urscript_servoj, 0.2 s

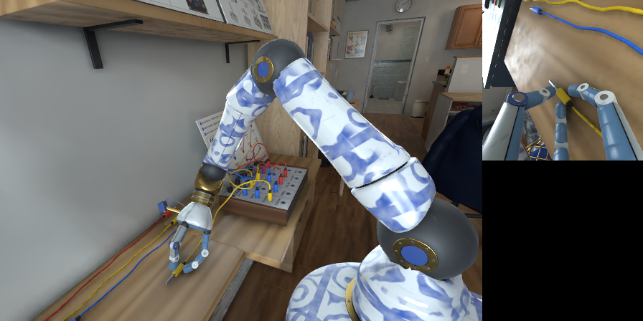R joints 11 43 2 105 50 60 36, 491 100 17, -9 71 -70, 10 -69 -71, 24, tips 0 -21 147, 19 7 146, -18 7 146. Torso joints 524. Base. Camera 120 356 459, 53 -76 -39, -83 -56 -4
servoj([0.1933, 0.7458, 0.0320, 1.8292, 0.8753, 1.0547, 0.6213])
rq_move(212)
set_thumb([0.000, -0.021, 0.147])
set_index([0.019, 0.007, 0.146])
set_middle([-0.018, 0.007, 0.146])
set_torso([0.524])
set_base([0.000, 0.000, 0.0000])

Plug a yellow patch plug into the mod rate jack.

servoj([0.1909, 0.7514, 0.0333, 1.8291, 0.8781, 1.0477, 0.6207])
set_thumb([0.000, -0.018, 0.147])
set_index([0.016, 0.009, 0.147])
set_middle([-0.016, 0.009, 0.147])
set_base([0.000, 0.000, 0.0001])
